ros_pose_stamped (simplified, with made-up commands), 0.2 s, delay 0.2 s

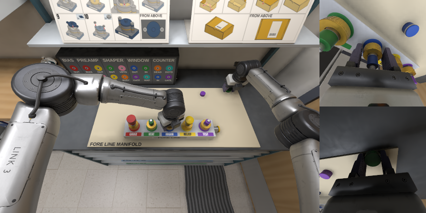R 703 -403 26, 14 0 -99, 0 -100 0, 39. L 457 -44 75, 0 0 -100, 45 -89 0, 51. Base. Head 0 59. Camera 228 0 601, 52 0 -85, 0 -100 0
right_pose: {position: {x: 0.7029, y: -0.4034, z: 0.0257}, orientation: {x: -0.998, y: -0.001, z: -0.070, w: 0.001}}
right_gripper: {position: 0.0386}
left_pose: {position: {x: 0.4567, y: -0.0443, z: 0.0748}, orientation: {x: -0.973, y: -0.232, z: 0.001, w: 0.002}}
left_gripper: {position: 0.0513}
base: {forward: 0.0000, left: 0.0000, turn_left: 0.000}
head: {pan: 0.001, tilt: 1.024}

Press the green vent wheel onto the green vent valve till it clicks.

right_pose: {position: {x: 0.7030, y: -0.4034, z: 0.0255}, orientation: {x: -0.997, y: -0.001, z: -0.071, w: 0.001}}
right_gripper: {position: 0.0000}
left_pose: {position: {x: 0.4565, y: -0.0444, z: 0.0751}, orientation: {x: -0.828, y: -0.561, z: -0.003, w: 0.000}}
left_gripper: {position: 0.0114}
base: {forward: 0.0000, left: -0.0001, turn_left: 0.000}
head: {pan: 0.000, tilt: 1.024}
